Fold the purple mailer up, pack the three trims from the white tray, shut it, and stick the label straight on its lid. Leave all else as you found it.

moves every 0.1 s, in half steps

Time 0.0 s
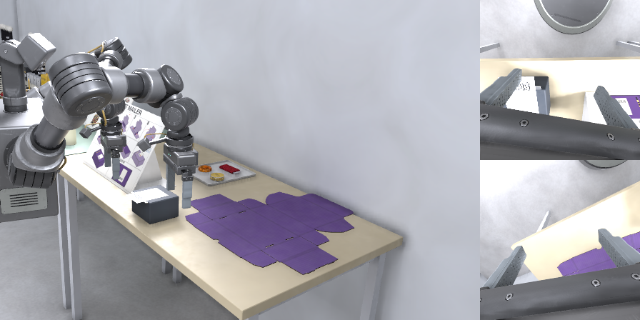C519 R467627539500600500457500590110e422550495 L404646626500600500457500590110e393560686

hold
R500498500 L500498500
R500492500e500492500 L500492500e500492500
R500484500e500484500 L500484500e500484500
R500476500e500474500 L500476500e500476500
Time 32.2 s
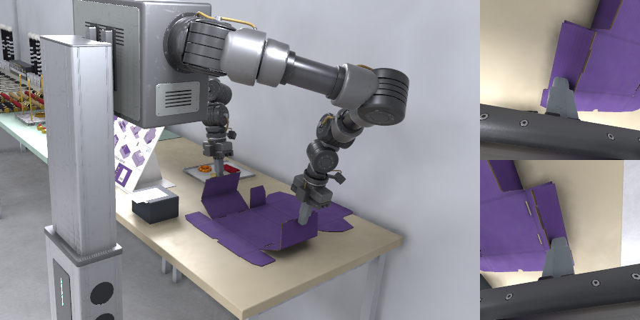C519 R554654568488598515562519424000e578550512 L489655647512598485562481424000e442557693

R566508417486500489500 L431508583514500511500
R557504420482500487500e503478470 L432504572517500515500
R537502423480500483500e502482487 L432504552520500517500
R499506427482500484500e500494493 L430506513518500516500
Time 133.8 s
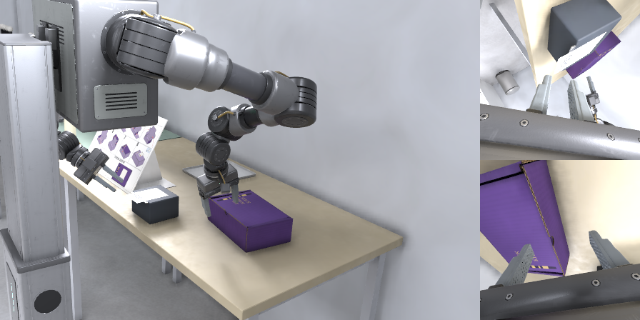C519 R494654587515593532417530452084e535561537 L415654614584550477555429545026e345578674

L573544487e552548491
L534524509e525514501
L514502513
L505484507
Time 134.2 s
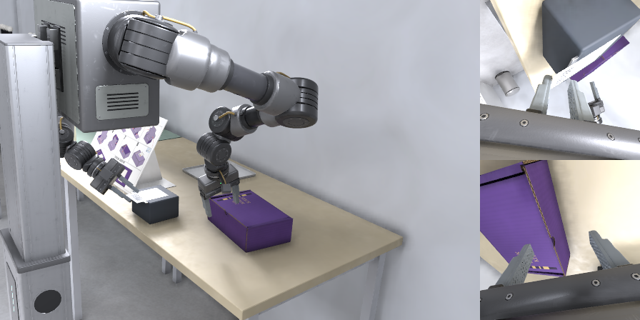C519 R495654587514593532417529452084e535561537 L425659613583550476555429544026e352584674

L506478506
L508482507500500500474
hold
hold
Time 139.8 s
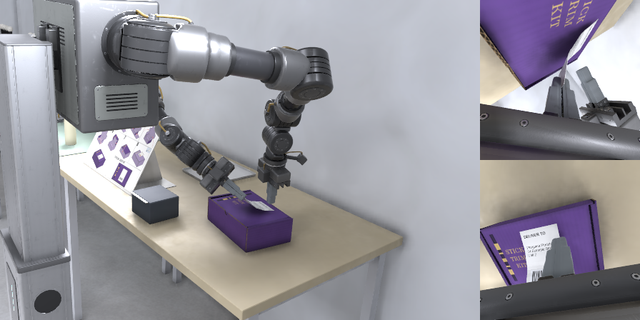C519 R530652597501598520549517414000e540544537 L510650596579550464561430536000e421588667

R469530549497494494500 L488538493
R479536532
R490534517
R497526505 L501498498500500500514
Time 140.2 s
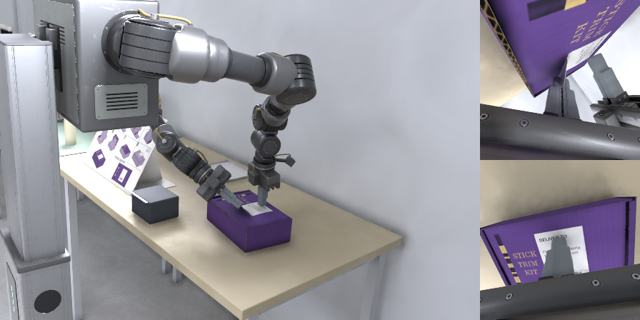C519 R525658605503598518552514416000e533550546 L509655595579550464561429536000e420591665

R500514500
hold
hold
L497498498
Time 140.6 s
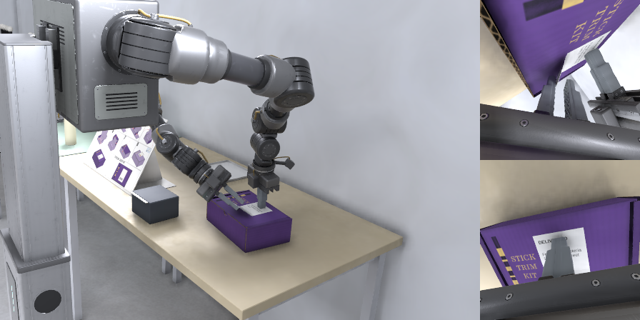C519 R525659605503598518552514416000e533551546 L509655595579550464561429536014e420591665

L475490495
L451482497
L445492535496500507500
L458508573492500514500
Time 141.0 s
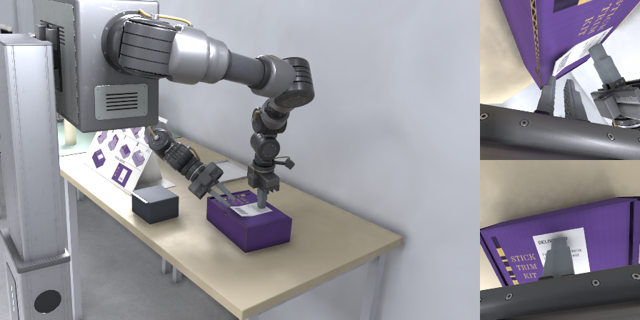C519 R525659605503598518552514416000e533551546 L501653596578551464562431537014e414590669

L476526569493500512500
R497504498499500502500 L488536540e491490511
R484504488492500502500 L495528513e501502498
R465504477485500505500 Le503500499
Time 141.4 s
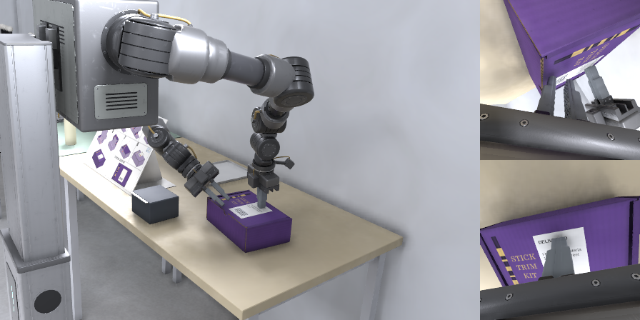C519 R524659605503599517552512415000e532551547 L498657605576553462565435539014e411586673

R446506469485500510500
R439508466488502512500
R440506465491502511500
R443504467492500509540
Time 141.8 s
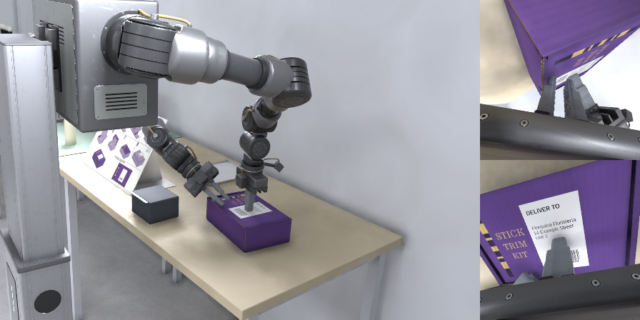C519 R514660598498600508551508414000e532552548 L497657605576553461565435539013e411586673

R462496478488500505540
R483488490484500495539
R502486501488500493500
R502494504
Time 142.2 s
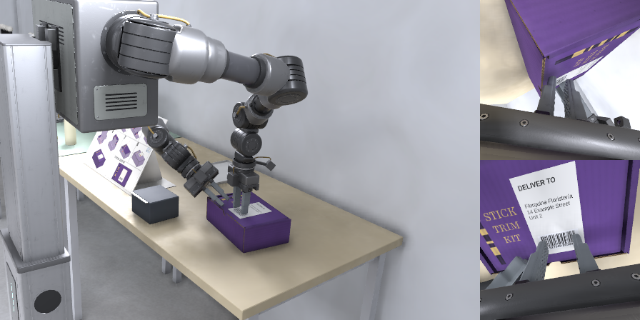C519 R508658595499600500551501414041e529551551 L497657605576553461565435539014e411586673

R503510502497500501500
R505518503500500500500
R524514514505500491500
R545504526511500481500
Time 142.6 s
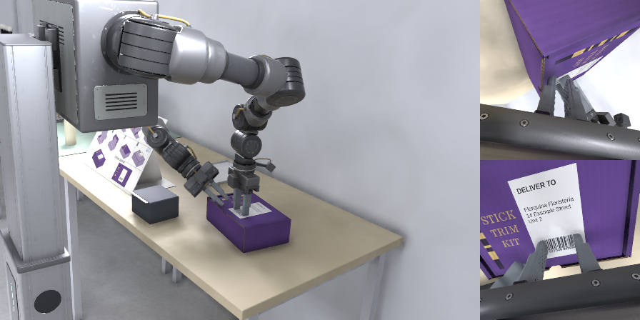C519 R510660596500600501551500414041e528552552 L498657605576553462565435539013e411586673

R559500534516500472500
R560498535518500469500 L501512503502500504500
R562498536518500469500e499508497
R555498532515500474500e500518493
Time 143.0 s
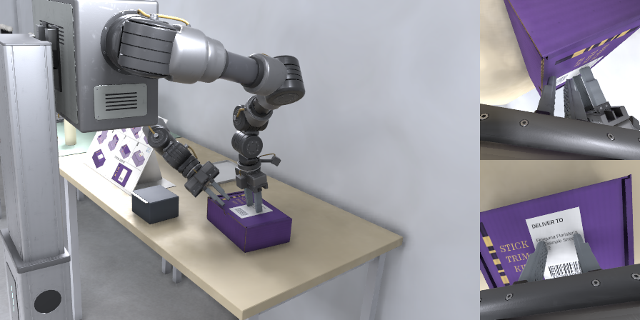C519 R521659603520597512551500414041e528552553 L498657606576553462565435539013e411586673

R535500520510500483500
R518502508
hold
hold
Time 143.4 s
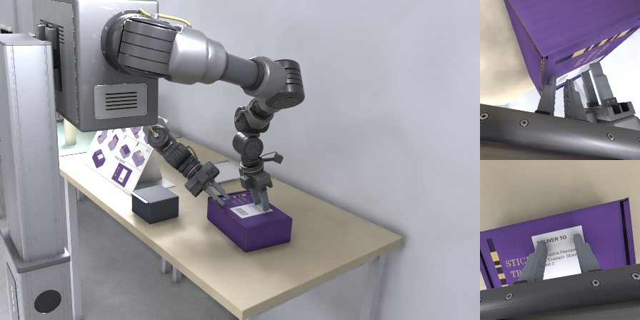C519 R526659605527595516551500414041e528553552 L498657606576553462565435539013e411586673

hold
R502480497 L495486504
R506452490499500502529 L492460509501500503540
R514422464 L488428528500500500540
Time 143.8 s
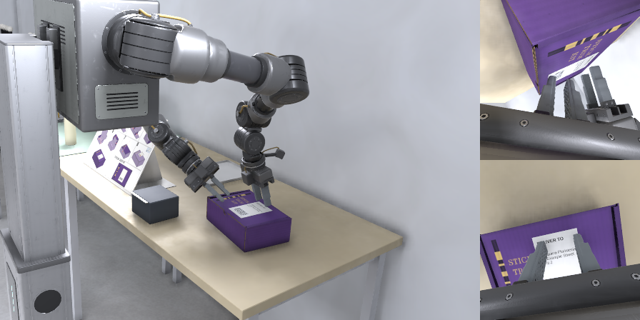C519 R527653604526595516551500414041e530550551 L497653607575554462566436539014e410584675

R520410430 L481414544500500500540
R527410398 L478408561500500500540
R530420381e563426400 L479416569500500500536
R532440377 L483436569e460430544
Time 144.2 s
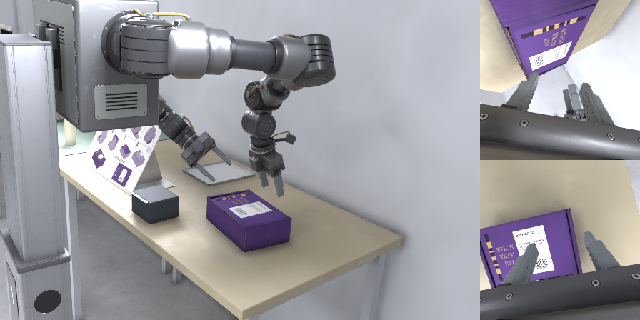C519 R532636584527595516551500414070e542536535 L493636620575554463566436539069e402571686

R529458387 L487456562
R517476427 L493476540
L495492516
hold
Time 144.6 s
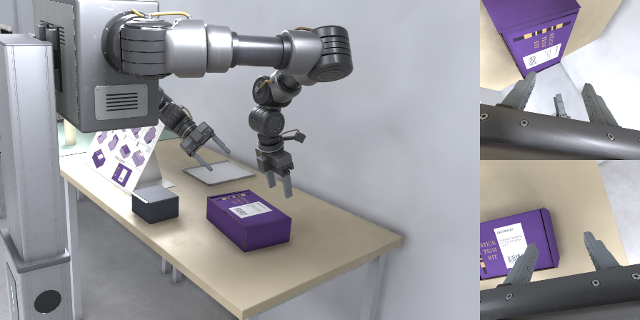C519 R535632572526595516551501414070e547530521 L491631626575554462566436539070e397563690

R499502502
hold
hold
hold
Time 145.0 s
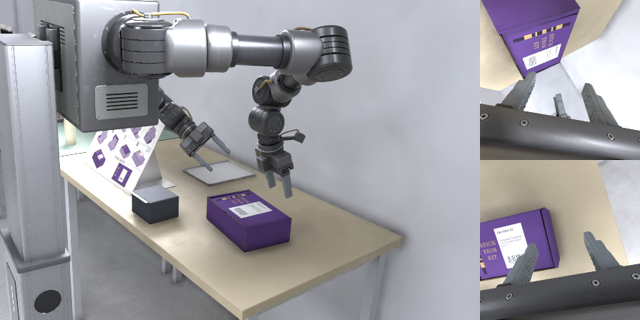C519 R535632572526595516551500414070e547530521 L491631626575554462566436539070e397563690

R500500496 L501498498
R501500498
hold
hold
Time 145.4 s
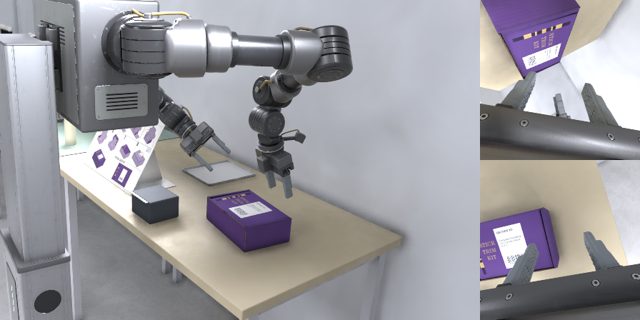C519 R535632572526595516551500414070e547530521 L491631626575554462566436539070e397563690

hold
hold
hold
hold
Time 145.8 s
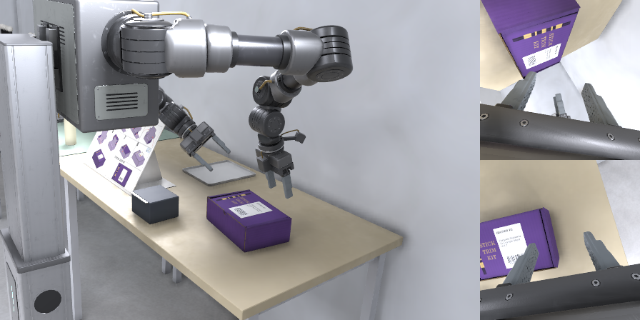C519 R535632572526595516551500414070e547530521 L491631626575554462566436539070e397563690

hold
hold
hold
hold
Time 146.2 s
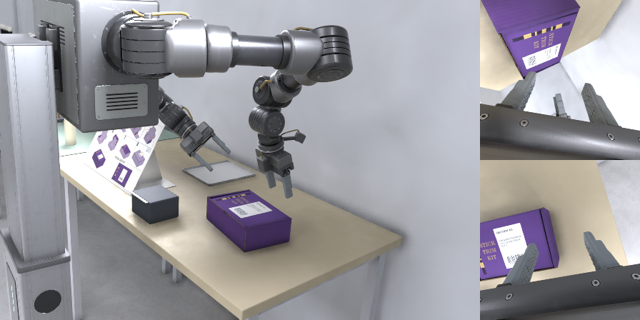C519 R535632572526595516551500414070e547530521 L491631626575554462566436539070e397563690

done
